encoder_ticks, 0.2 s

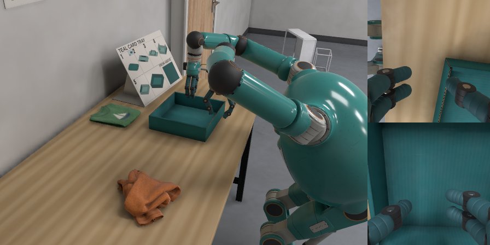R joints 124 55 -66 90 100 -103 -26, 544 -109 928, 0 -1 -100, 0 100 -1, 39, tips 0 -29 145, 12 28 147, -12 28 147. L joints 153 64 -92 120 -59 83 85, 389 80 950, 1 0 -100, 100 1 1, 39, tips 0 29 146, 12 -28 147, -12 -28 147. Torso joints 322. Base. Camera 196 1242 1548, 24 -84 -48, -96 -29 3
3462,2676,1296,3068,3188,871,1756,39,0,-29,145,12,28,147,-12,28,147,3788,2777,1004,3418,1381,2991,3010,39,0,29,146,12,-28,147,-12,-28,147,322,0,0,2048

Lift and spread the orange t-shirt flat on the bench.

3462,2676,1296,3068,3188,871,1757,39,0,-28,145,12,27,147,-12,27,147,3788,2778,1004,3419,1381,2990,3010,39,0,29,146,12,-27,147,-12,-27,147,322,2,21,2048
